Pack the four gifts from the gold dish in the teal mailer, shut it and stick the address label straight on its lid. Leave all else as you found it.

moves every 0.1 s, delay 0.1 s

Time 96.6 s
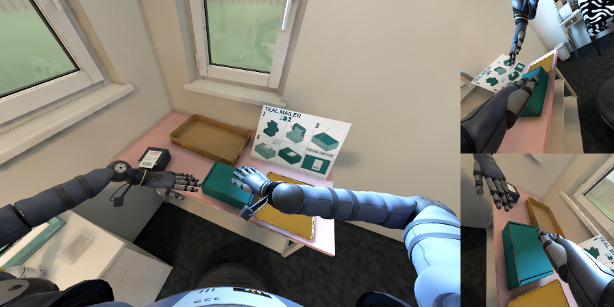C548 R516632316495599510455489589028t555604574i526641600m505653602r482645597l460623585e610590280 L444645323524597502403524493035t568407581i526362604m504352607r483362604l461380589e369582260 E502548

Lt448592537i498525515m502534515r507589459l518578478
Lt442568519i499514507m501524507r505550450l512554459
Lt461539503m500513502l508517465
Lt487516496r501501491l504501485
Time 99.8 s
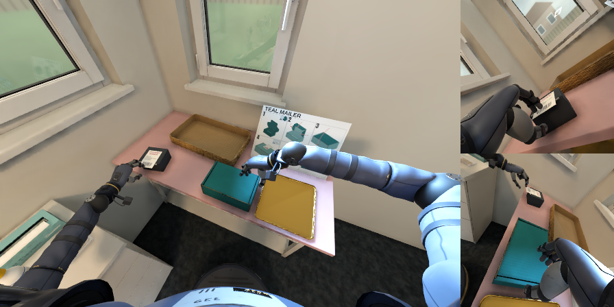C548 R522634334496599490422503563065t515512625i521602625m504581625r488578621l473589609e613575286 L389653359511574566488567427030t515476624i523431626m506431625r490459566l479461560e388614235 E502548

Rt500504500m500495500r500495500
R500500501m500495500r500495500
Rt500503500m500495500r500495500
Rt500503500m500495500r500496500
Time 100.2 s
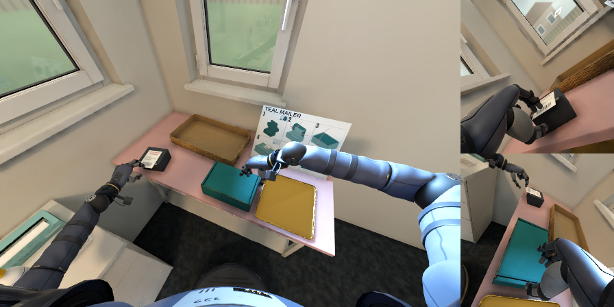C548 R522634334496599490422503563058t515516625i521602625m504575625r488572621l472591609e613575286 L389653359511574566488567427030t515476625i523431626m506431625r490460566l478461560e388614235 E502548

Rt500503500m500495500r500496500
Rt500503500m500495500r500496500
Rt500503500m500495500r500496500
Rt500503500m500495500r500496500
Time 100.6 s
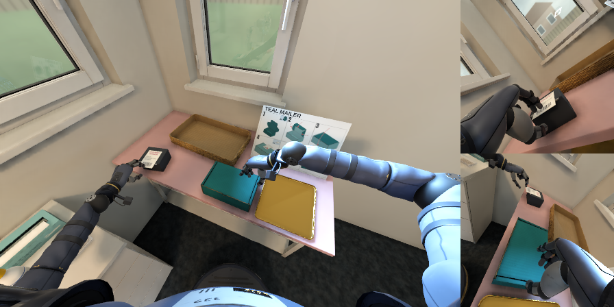C548 R522634334496599490422503563051t515519625i521602625m504569625r488567621l472591609e613575286 L389653359511574566488567427030t515476625i523431626m506431625r490460566l478461560e388614235 E502548

Rt500503500m500495500r500496500
Rt500503500m500495500r500496500
Rt500503500m500495500r500496500
Rt500503500m500495500r500496500
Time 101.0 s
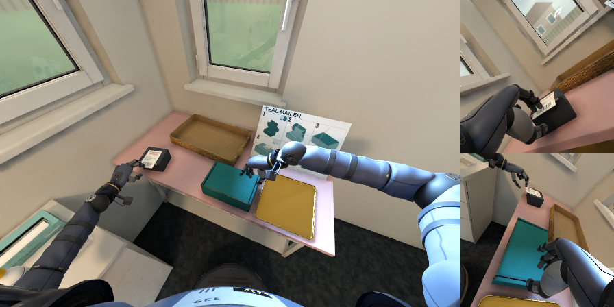C548 R522634334496599490422503563045t515522625i521602625m504563625r488562621l472590609e613575286 L389653359511574566488567427030t515476625i523431626m506431625r490460566l478461560e388614235 E502548

Rt500504500m500495500r500496500
Rm500495500r500496500
Rt499504500m500494500r500495500
Rt499504500m500494500r500495500
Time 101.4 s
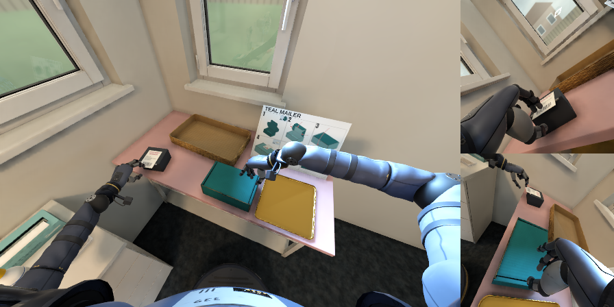C548 R522634334496599490422503563038t516526625i521602625m504557626r488557621l472590609e613575286 L389653359511574566488567427030t515476625i523431626m506431625r490460566l478461560e388614235 E502548

Rt500504500m500495500r500495500
Rt500504500r500496500
Rt500504500
Rt500504500
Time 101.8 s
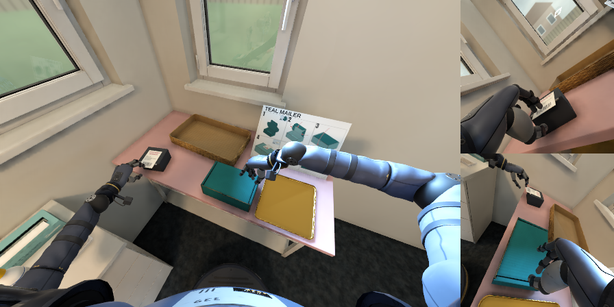C548 R522634334496599490422503563031t515531625i521602625m504551626r488552622l472590609e613575286 L389653359511574566488567427030t515476625i523431626m506431625r490460566l478461560e388614235 E502548

Rt500504500
Rt500504500
Rt500504500
Rt500504500
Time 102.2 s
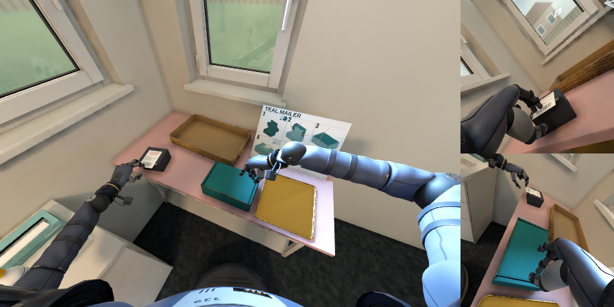C548 R522634334496599490422503563026t515535625i521602625m504551626r488551622l472591609e613575286 L389653359511574566488567427030t515476625i523431626m506431625r490460566l478461560e388614235 E502548

Rt500504500
Rt500504500
Rt500504500
Rt500502499i499500500m500499499r499510501
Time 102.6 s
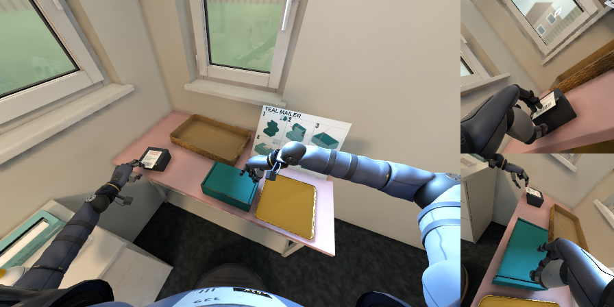C548 R522634334496599490422503563021t515540625i521602625m504551626r488551622l472591609e613575286 L389653359511574566488567427030t515476625i523431626m506431625r490460566l478461560e388614235 E502548

Rt500506498i500497501m500498499r500519500
Rt500502500i500499500m500499500r499508501l500497500
Ri500498500r500494499l500495500
Rr500494500l500495500
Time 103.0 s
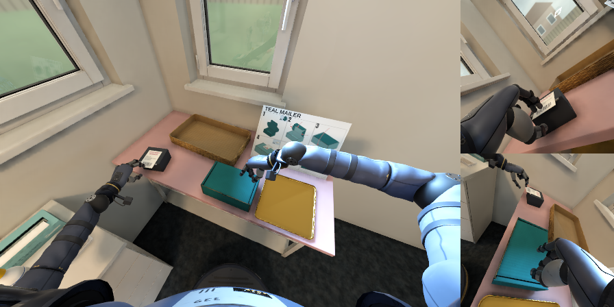C548 R522634334496599490422503563017t515543624i521599626m504550626r487564622l472588609e613575286 L389653359511574566488567427030t515476625i523431626m506431625r490460566l478461560e388614235 E502548

Rr500493499l500495500
Rm500500499r500494500l500494500
Rr500494500l500494500
Rt500502498i501507498m500499499r500509500l500491500
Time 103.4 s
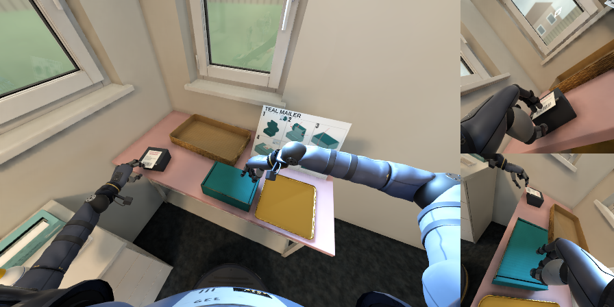C548 R522634334496599490422503563015t515543625i520595627m504551625r487553622l472581609e613575286 L389653359511574566488567427030t515476625i523431626m506431625r490460566l478461560e388614235 E502548

Rt500508496i500503499m500497499r500519500
Rt501514494i500499500m500495498
Rt501514494i500497501
Rt500506498i500502500m500497499
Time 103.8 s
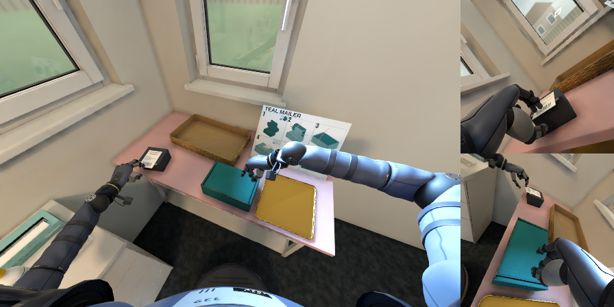C548 R522634334496599490422503563005t517551621i520593628m504549625r487570622l472574609e613575286 L389653359511574566488567427030t515476625i523431626m506431625r490460566l478461560e388614235 E502548

Rt498492503i501509498m500501501
Rt499496502i500505499m500501500
Rt500504498i500498500m500499499
Rt498492503i500500499m500503501r500494500l501495500
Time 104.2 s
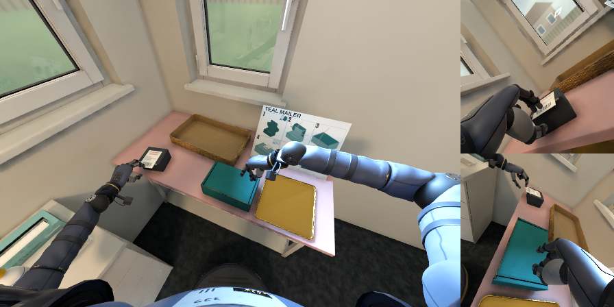C548 R522634334496599490422503563007t517551621i521599626m504547624r487571622l472573609e613575286 L389653359511574566488567427030t515476625i523431626m506431625r490460566l478461560e388614235 E502548

Ri500500499
Ri500501498r500494500l500495500
Ri500497499r500494500l500495500
Ri500496500r500494500l500495500
